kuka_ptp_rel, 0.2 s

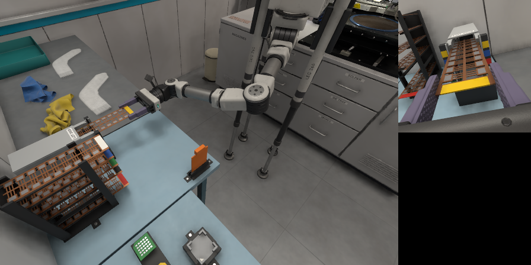R joints -13 77 101 97 16 -74 82, 858 -360 1012, 97 -23 -2, -23 -97 -1, 65. Torso joints 687. Base. Camera 1168 184 1519, -56 -37 -74, -56 83 1

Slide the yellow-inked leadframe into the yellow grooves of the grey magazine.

PTP_REL {A1 3.49, A2 0.32, A3 -1.54, A4 -10.00, A5 -0.30, A6 6.52, A7 -1.18}
GRIP(55.6)
